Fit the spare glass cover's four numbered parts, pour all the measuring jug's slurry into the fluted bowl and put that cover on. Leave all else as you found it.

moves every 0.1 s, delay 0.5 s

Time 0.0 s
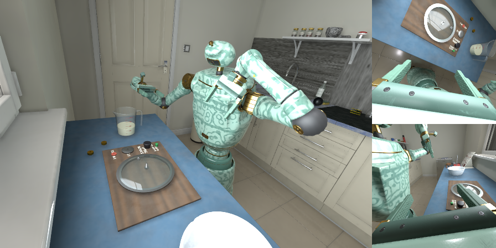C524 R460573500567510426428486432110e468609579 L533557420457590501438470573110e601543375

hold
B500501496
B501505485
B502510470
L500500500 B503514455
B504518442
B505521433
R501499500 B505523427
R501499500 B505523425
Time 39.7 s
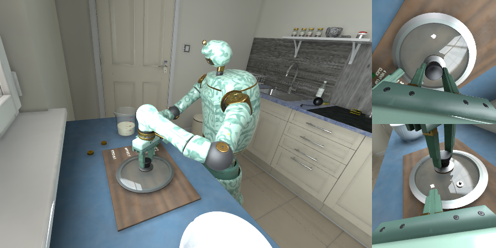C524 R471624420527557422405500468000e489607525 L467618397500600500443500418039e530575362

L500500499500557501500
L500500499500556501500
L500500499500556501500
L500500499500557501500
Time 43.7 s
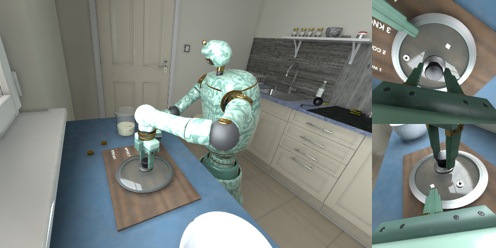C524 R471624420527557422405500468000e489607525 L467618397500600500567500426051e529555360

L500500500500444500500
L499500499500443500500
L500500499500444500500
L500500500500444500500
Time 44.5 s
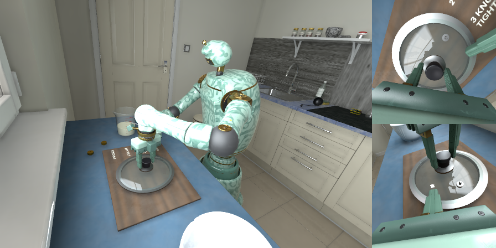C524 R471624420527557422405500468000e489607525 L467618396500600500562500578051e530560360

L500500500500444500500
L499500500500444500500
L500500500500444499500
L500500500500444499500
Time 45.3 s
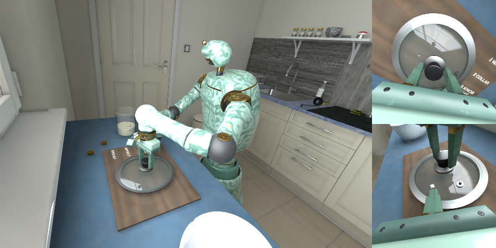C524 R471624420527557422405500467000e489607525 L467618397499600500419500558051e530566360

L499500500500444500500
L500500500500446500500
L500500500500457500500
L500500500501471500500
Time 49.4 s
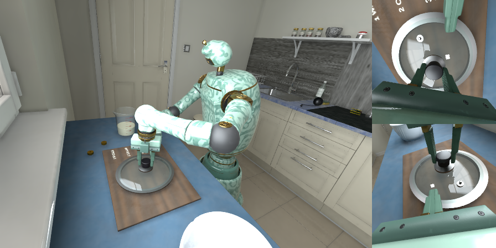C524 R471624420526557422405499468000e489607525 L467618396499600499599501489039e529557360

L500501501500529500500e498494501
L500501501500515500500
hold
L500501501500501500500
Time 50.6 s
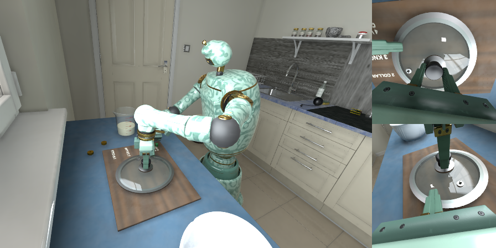C524 R471624420526557422405499468000e489607525 L467618396500600500518500402051e529552360

L500500499500459500500
L501500499500449499500
L501500500500444499500
L500500500500444500500
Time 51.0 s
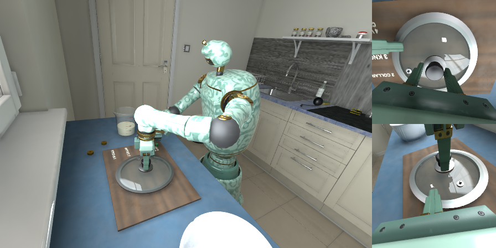C524 R471624420526557422405499468000e489607525 L467619397500600500522500402051e529552360

L500500500500444500500
L500500500500444500500
L500500500500444500500
L500500500500444500500
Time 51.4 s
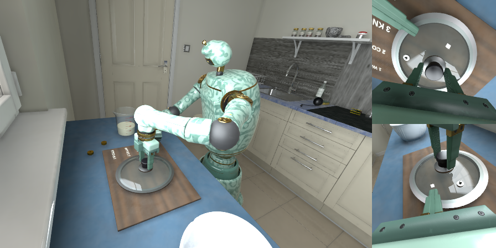C524 R471624420526557422405499468000e489607525 L467619396500600500575500433051e529554360

L500500499500444500500
L500499500500444500500
L500500500500444500500
L500500500500444500500
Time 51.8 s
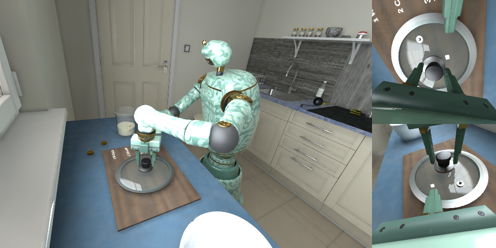C524 R471624420526557422405499468000e489607525 L467619397500600500600500508051e529557360

L499500500500444500500
L500500500500444500500
L500500500500444499500
L500500500500444499500
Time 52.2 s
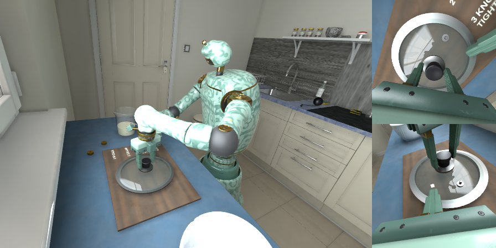C524 R471624420526557422405499468000e489607525 L467618396500600500563500578051e530560360

L500500500500444500500
L500500500500444500500
L500500500500444500500
L500500500500444500500
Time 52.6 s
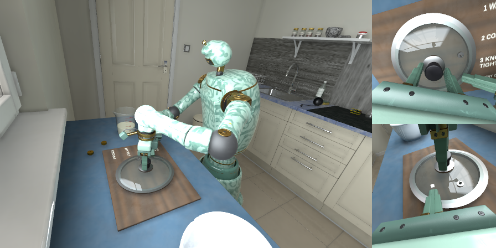C524 R471624420526557422405499468000e489607525 L467619396500600500487500599051e530563360

L500500500500444500500
L500500500500444499500
L500500499500444499500
L500500499500444500500
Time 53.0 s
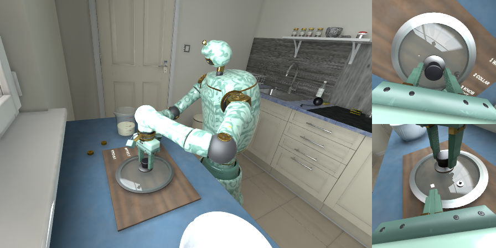C524 R471624420526557422405499468000e489607525 L467619396500600500419500558051e530567360

L500500500500445500500
L500500501500447500500
L499500500500458500500
L500500500500471500500
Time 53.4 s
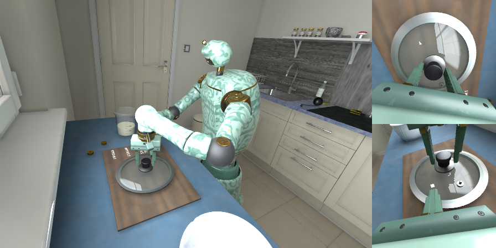C524 R471624420526557422405499468000e489607525 L467619396500600500402500481051e530570361

L500500500500485500500
hold
hold
L500499500500501500460
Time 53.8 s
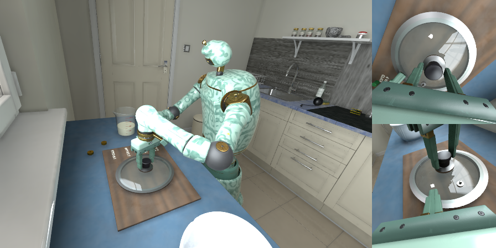C524 R471624420526557422405499468000e489607525 L467619396500600500443500418051e530575362

L500499500500500500460
L500500499500500500460
hold
L500500499500502500500
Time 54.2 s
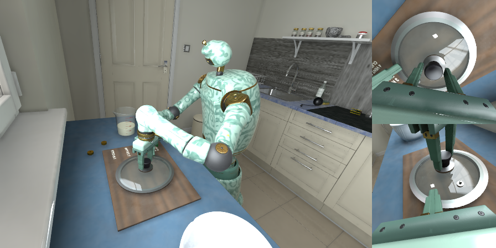C524 R471624420526557422405499468000e489607525 L467619396500600500460500408051e530576363

L500500499500514500500
L500500499500528500500
L500500499500542500500
L500500499500551500500
L500500499500556500500
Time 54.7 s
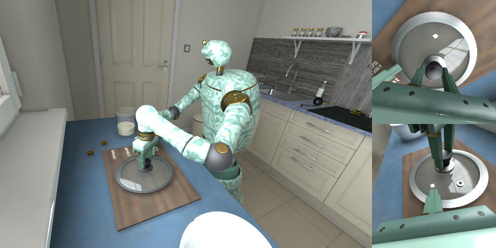C524 R471624420526557422405499468000e489607525 L467619396500600500460500408039e530576363

L500500499500557500500
L499500499500557500500
L499500499500557500500
L499500499500557500500
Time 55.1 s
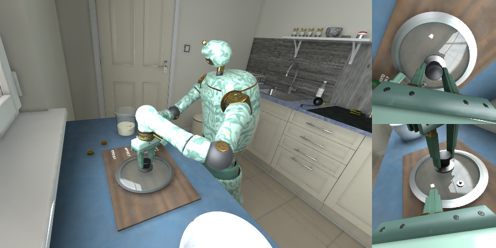C524 R471624420526557422405499468000e489607525 L467619397500600500430500428039e530574362

L499500499500557501500
L499500499500557501500
L499500499500557501500
L498500499500557501500
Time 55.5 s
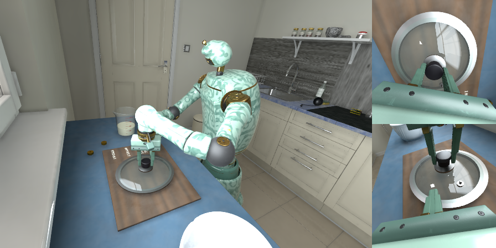C524 R471624420526557422405499468000e489607525 L467619397500600500400500490039e530570361

L498500499500557501500
L498500500500557501500
L498500500501557501500
L498501500501557501500
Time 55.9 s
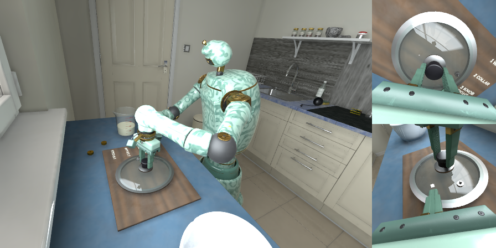C524 R471624420526557422405499468000e489607525 L467619396500600500431500572039e530566360

L498501500501558501500
L498501501501557501500
L499501501501557500500
L499501501501557500500
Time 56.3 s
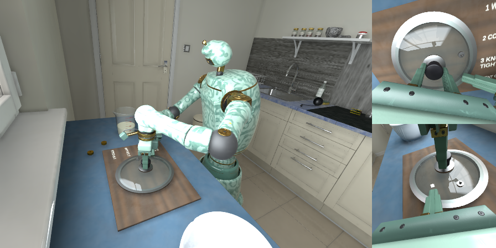C524 R471624420526557422405499468000e489607525 L467619396500600499505501600039e530563360

L499501501501558500500
L499501501501557500500
L499501501501557500500
L499501502501557500500e499490500
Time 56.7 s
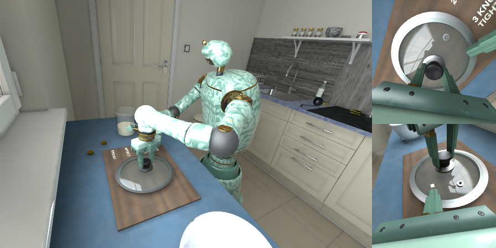C524 R471624420526557422405499468000e489607525 L467619396500600499569501572039e530560360

L500501502501557500500
L500501502500558500500
L500501501500555500500
L500501501501544500500
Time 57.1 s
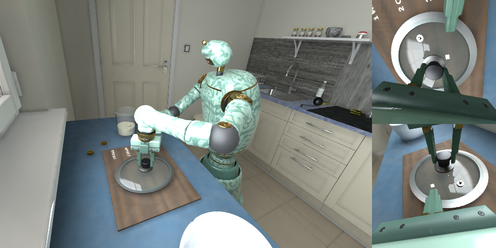C524 R471624420526557422405499468000e489607525 L467619396500600499599500489039e529557360

L500501501501530500500
L500501501501515500500
hold
L500501501501501500500
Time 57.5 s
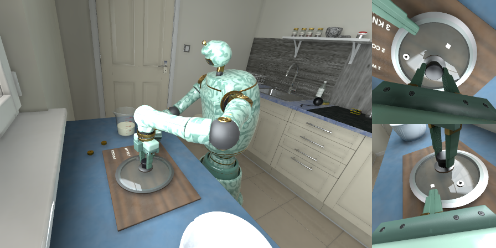C524 R471624420526557422405499468000e489608525 L466619396500600499561500420039e529553360

hold
L500501501501500500512
hold
hold
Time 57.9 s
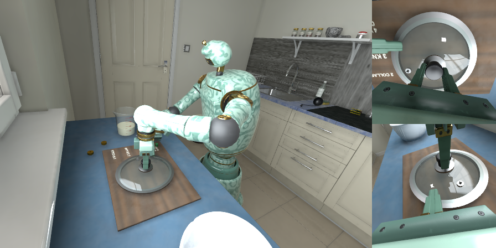C524 R471624420526557422405499468000e489608525 L466619396500600499520499402039e528552360

hold
L501500500500498500500
L501500500500487500500
L500500500500473500500
